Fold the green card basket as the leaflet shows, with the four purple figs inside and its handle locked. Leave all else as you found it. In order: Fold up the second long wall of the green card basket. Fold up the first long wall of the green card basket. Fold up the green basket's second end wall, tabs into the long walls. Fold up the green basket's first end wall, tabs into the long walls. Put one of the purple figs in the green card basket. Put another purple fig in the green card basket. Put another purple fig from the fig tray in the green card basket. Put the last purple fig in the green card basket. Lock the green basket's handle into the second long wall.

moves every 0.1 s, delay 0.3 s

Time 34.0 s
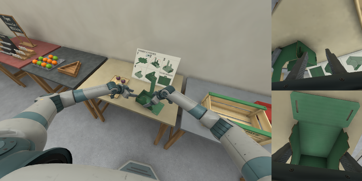C550 R526693374460587530440500420114e605626286 L499683389558571539444500583056e391616316 E513549

L484492499
L483492499
L486494499
hold
hold
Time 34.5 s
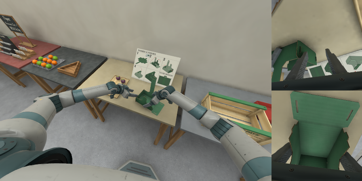C550 R526693374460586530440500420114e604626286 L496682389559571539444500583057e388614315 E513549

hold
hold
L488497484
L477494468
L475493450500497500500
L484494441500494500500
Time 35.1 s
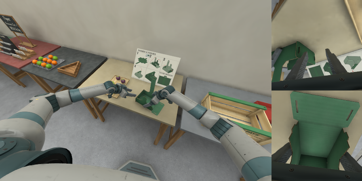C550 R526693374460587530440500420114e604626286 L494681389559571539444500583057e386614315 E513549

L509497442500489500500
L532500448500484500500
L550501453500481500500
L558502456501478500500e562566477
L559502457501478500500e572565476
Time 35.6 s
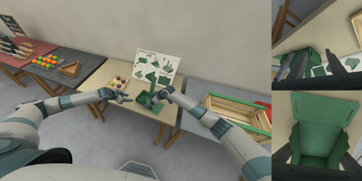C550 R526693374460587530441500420114e605626286 L490680370556571543439500579057e379620302 E513549

R501502498 L560502457501478500500e581562473
R500495498 L559502457501478500500e587558470
R500486498 L560501456500478500500e592551467
R500475498 L559501455500478500500e594543464
R500467499 L559502455500479500500e595534462
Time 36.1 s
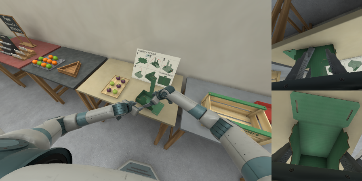C550 R526694374460587530440500420114e604626286 L512682353542571557420500559057e405646292 E513549

R500469499 L559509458501481500500e589525463
R500475499 L557517467501484500500
R500484499 L551523484
L543524502
L533519518
